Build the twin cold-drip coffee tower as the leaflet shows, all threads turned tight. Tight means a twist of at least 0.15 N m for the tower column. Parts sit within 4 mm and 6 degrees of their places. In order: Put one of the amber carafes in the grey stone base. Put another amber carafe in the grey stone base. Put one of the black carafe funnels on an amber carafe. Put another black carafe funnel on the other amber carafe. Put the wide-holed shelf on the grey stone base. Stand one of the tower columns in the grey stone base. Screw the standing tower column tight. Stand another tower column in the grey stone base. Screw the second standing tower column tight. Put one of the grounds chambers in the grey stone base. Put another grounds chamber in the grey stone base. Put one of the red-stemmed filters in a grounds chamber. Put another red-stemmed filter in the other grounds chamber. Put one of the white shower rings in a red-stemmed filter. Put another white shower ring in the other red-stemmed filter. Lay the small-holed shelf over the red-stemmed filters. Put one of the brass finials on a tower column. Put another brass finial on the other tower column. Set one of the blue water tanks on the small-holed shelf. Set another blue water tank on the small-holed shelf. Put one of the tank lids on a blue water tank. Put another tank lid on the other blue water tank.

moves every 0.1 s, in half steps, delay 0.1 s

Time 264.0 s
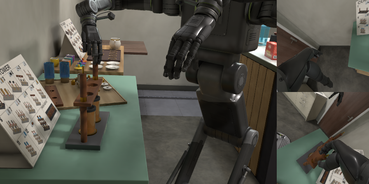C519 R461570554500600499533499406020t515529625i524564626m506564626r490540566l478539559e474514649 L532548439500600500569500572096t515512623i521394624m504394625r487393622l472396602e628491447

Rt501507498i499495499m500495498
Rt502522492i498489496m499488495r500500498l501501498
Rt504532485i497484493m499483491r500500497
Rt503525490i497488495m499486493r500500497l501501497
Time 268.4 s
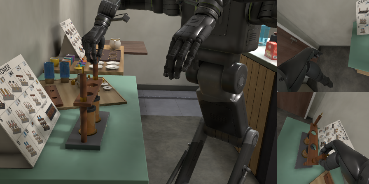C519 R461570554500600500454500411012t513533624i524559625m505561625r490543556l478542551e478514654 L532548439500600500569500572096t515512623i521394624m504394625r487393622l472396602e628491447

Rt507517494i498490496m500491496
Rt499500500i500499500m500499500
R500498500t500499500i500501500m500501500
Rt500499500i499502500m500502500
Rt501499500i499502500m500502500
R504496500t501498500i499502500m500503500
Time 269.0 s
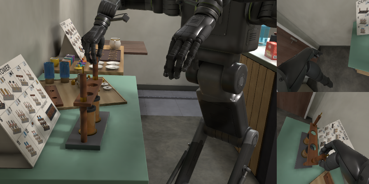C519 R461570554500600500453500412017t513530624i524562625m505563626r490543556l478542551e478514654 L532548439500600500569500572096t515512623i521394624m504394625r487393622l472396602e628491447

R504478500t501492500i500508500m500508500r500498504l501498502
R502456500t501492500i500510500r500499504l501498503
R502432500t501494500i500507500m501505500r500498507l501498506
R502416498t501498500
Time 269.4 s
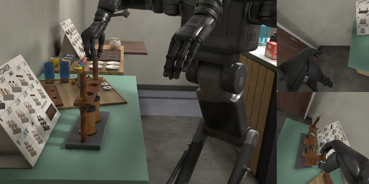C519 R461564554500600500453500412033t514523624i524571625m505570626r490542559l479540553e478513654 L532548439500600500569500572096t515512623i521394624m504394625r487393622l472396602e628491447

R502430490500502500500r500500503l500499503
R502456480r500500502l500500502
R501476468502502500500r500500502l500500502
R499486460
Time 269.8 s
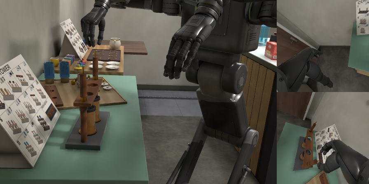C519 R461551551500600500452500412035t515522624i524572625m506571626r490541564l479539558e476512652 L532548439500600500569500572096t515512623i521394624m504394625r487393622l472396602e628491447

R499492456500502500500r500500502
R501494456
R503494458500502500500e477492458 Le500500500
R501494458
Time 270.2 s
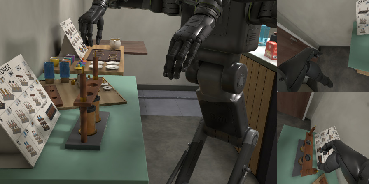C519 R461550542500600500451500413035t515522624i524572625m506571626r490541566l478539559e470512643 L532548439500600500569500572096t515512623i521394624m504394625r487393622l472396602e628491447

R501496458500502502500
R501498456500502500500
R501496448498502500500
R501494436498504500500
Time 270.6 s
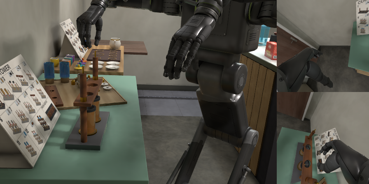C519 R461550532500600500449501414035t515522624i524572625m506571626r490541566l478539559e466511633 L532548439500600500569500572096t515512623i521394624m504394625r487393622l472396602e628491447

R500494416
R500494396500504502500
R502496388500506502500
R502496390e494492390
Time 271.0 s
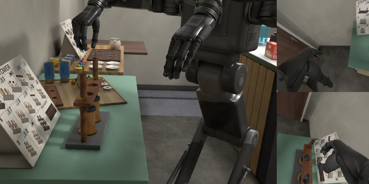C519 R460549512500600500447500415035t515522624i524572625m506571626r490541566l478539559e461510614 L532548439500600500569500573096t515512623i521394624m504394625r487393622l472396602e628491447

R502496404500504500500e502486400
R500498420498504500500
R499512442498504502500
R499522466
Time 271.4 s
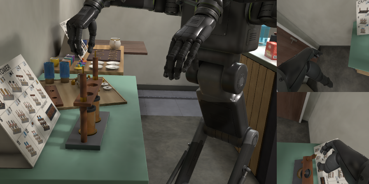C519 R460549492501600500444501417035t515522624i524572625m506571626r490541566l478539559e461508592 L532548439500600500569500572096t515512623i521394624m504394625r487393622l472396602e628491447

R500520486
R500514496
hold
hold
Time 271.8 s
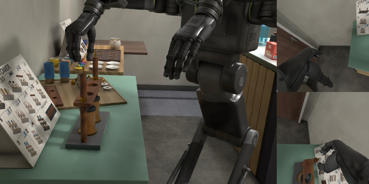C519 R460554488500600500444500417035t515522624i524572625m506571626r490541566l478539559e461510587 L532548439500600500569500572096t515512623i521394624m504394625r487393622l472396602e628491447

R502498504
hold
R500502502t500502500i500498500m500498500
R500514502t501506499i499497499m500496499r500500499
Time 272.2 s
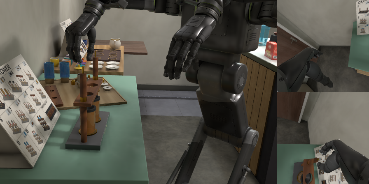C519 R460554489500600500444500417034t515522624i524572625m506571626r490541566l478539559e461511588 L532548439500600500569500573096t515512623i521394624m504394625r487393622l472396602e628491447

R502530502t500502500i500498500m500498500r500499500
R502544502t501506499i500497500m500497499r500500499
R500552502t500499500i500500501m500501500r500500501
R500550502r500500501
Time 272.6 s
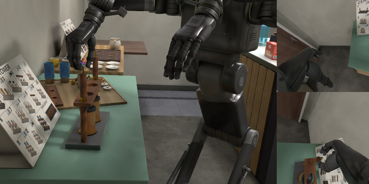C519 R460561489500600500444500417026t515527624i524568625m506568625r490540566l478539559e461514588 L532548439500600500569500572096t515512623i521394624m504394625r487393622l472396602e628491447

R502542502t500497501i500501500r500500501
R502526502
R502514502r500500499
hold
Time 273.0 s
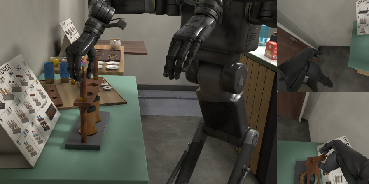C519 R460570488500600500444500417030t515524624i524569625m506569625r490540567l479539559e462518588 L532548439500600500569500572096t515512623i521394624m504394625r487393622l472396602e628491447

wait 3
R500498502
R500498504
hold
hold
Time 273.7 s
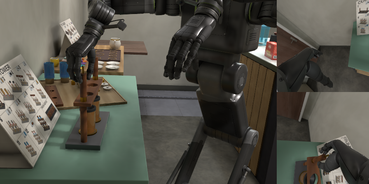C519 R460570489500600500444500417030t515524625i524569625m506569625r490540566l479539559e462519588 L532548439500600500569500572096t515512623i521394624m504394625r487393622l472396602e628491447

hold
Rt500501500i500499500m500499500
hold
Rt500501500
hold
R502498504
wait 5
R498496502t500506500i500494500m500495500
R498496504t500511500i500489500m500489500
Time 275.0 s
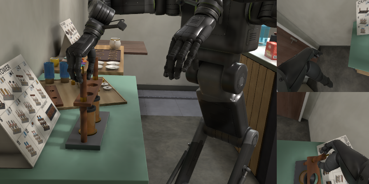C519 R460570489500600500444500417028t515525625i524568625m506568625r490540566l479539559e462519588 L532548439500600500569500572096t515512623i521394624m504394625r487393622l472396602e628491447

Rt500506498i500497499m500498499
Rt501516494i499493497m500494497r500500498l500500498
Rt503529487i497486494m499488494r500500497l501500497
Rt504535483i497481492m499484492r500500497
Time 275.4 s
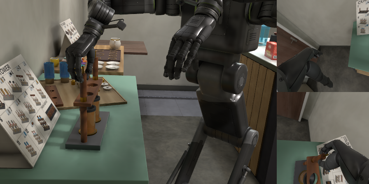C519 R460570489500600500444500417016t515532624i524563625m506563624r490540565l478539559e461519589 L532548439500600500569500572096t515512623i521394624m504394625r487393622l472396602e628491447

Rm499485493r500500497l501501497
R500496500500502500500t503527489i498484495m500488495r500500497
R500496500500508500500t503523491i497487496m500490496r500500497l500501498
R500496500500514500500t503527489i497485495m499489495r500500497l500500498
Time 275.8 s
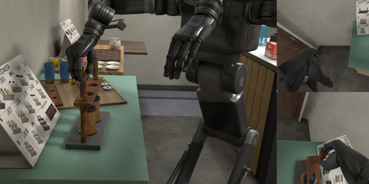C519 R460570489500600500443500418013t515534623i524562625m506561624r490540561l479540555e462519588 L532548439500600500569500572096t515512623i521394624m504394625r487393622l472396602e628491447

R500496500500518500500t504531486i497483494m499487494l500500498
R500496502500518500500t505534483i497482492m499486492r500501497l500501498
R500496502500518500500m500486493
R500496502500520500500l500501499
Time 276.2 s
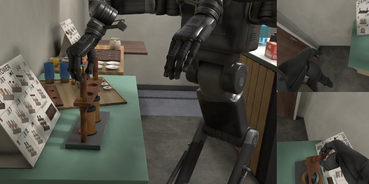C519 R460570489500600500434500425012t514534623i525561625m506560624r490540558l479540552e462519586 L532548439500600500569500572096t515512623i521394624m504394625r487393622l472396602e628491447

R500496502500520500500t507534483i496483493r500501499l500501499
R500496502500518500500
R498496502500520500500
R498496504500520500500t510534483r499501499
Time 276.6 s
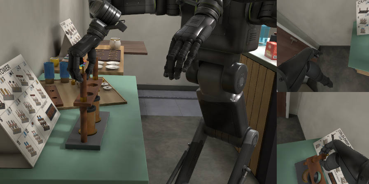C519 R460570489500600500425500434012t511534623i524561625m506561624r490542557l478542551e463519584 L532548439500600500569500572096t515512623i521394624m504394625r487393622l472396602e628491447

R498496504500520500500
R498496504500518500500
R498496504500512500500
Rt513534483r500501500
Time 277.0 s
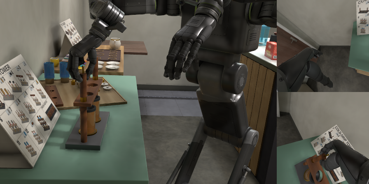C519 R460570489500600500416500445012t510534623i523561625m507561624r489542556l478542551e463520581 L532548439500600500569500573096t515512623i521394624m504394625r487393622l472396602e628491447

hold
hold
R500496504500506500500
R500496504500512500500t514535483i497482493
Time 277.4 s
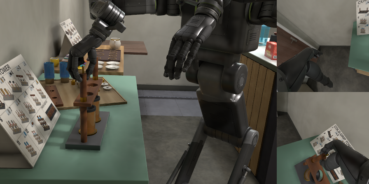C519 R460570489500600500415500447012t511534623i523561625m507561624r490543556l478542551e463520581 L532548439500600500569500572096t515512623i521394624m504394625r487393622l472396602e628491447

R500498502500516500500
R500498502500516500500e504494486
R500496502500514500500t515535482
R500496502500514500500
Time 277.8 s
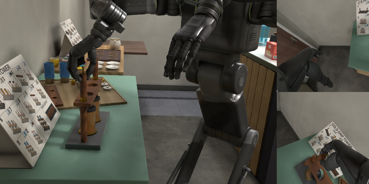C519 R460570489500600500410500456012t510534623i523562625m507560624r490543556l478542551e464520579 L532548439500600500569500572096t515512623i521394624m504394625r487393622l472396602e628491447

R500498502500516500500
R500498502500514500500t517535482i498481492
R502496498500508500500i498480492m499490495
hold
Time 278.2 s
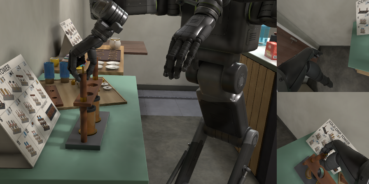C519 R460570490500600500406500465008t513535623i524562625m506554621r490543556l478542551e465520577 L532548439500600500569500572096t515512623i521394624m504394625r487393622l472396602e628491447

Ri496478491m500499500
hold
Rt511527488i496483493m500501500
Rt504510497i498494498m500500499
R502498494500500500500t500499500i499501500
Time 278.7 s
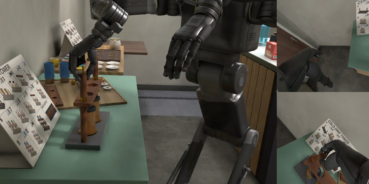C519 R460570490500600500406500466008t513535623i525563625m506552621r490543556l478542551e465520576 L532548439500600500569500572096t515512623i521394624m504394625r487393622l472396602e628491447

Rt500499500i500501500m500501500
Rt501499500i499502500m500502501
Rt501499500i500503500m500503501
Rt502495500i500506500m500509502r500499501l500499501
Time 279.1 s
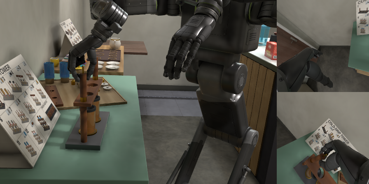C519 R459570490500600500406500467013t512531624i524564625m505552620r490543556l478542551e465520576 L532548439500600500569500572096t515512623i521394624m504394625r487393622l472396602e628491447

Rt503493500m501515504r500500503l500500503
Rt504493500i500502500m501517504r500499504l500499504
Rt502497500m501511503l501497504
Rm500503501r500497504l501498505
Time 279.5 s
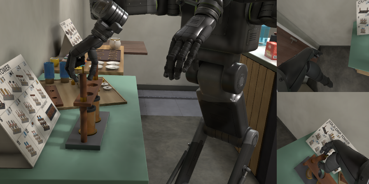C519 R460570489500600500406500466031t515524624i524569625m506569625r490542560l478541554e465519575 L532548439500600500569500573096t515512623i521394624m504394625r487393622l472396602e628491447

Ri499500500m500498500r500498504
Rt500501501m500498500
Rr500500502l500500502
Rr500500502
